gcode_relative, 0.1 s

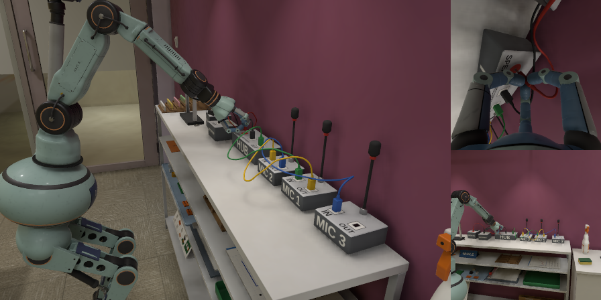R 608 -144 85, 75 -9 -66, 66 -2 75, 8, tips 0 -10 131, 11 5 133, -12 5 132. Base. Camera 175 -1228 424, 29 89 -35, 95 -31 0

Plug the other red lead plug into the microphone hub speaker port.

G91 G1 X0.1 Y1.0 Z0.2 A0.2 B0.5 C0.0 S0.0
M100 (thumb) 0.0 2.7 -1.4
M100 (index) -1.2 -1.6 -1.0
M100 (middle) 1.1 -0.9 -1.0
